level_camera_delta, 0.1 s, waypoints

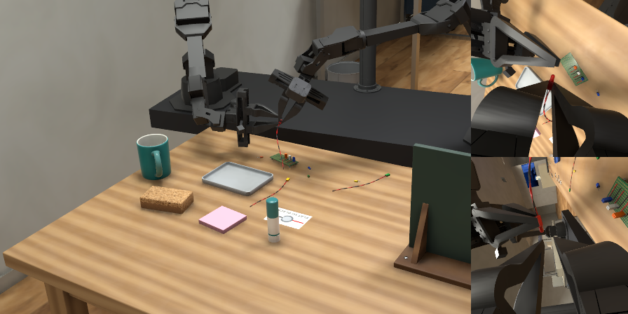R 59 684 1640, 98 2 -22, -4 100 -7, 14. L 69 668 1602, -48 87 8, 84 48 -23, 6. Camera 791, -3 43 90, 100 7 0

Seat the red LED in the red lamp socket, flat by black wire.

R499500507 L500501500500500500494
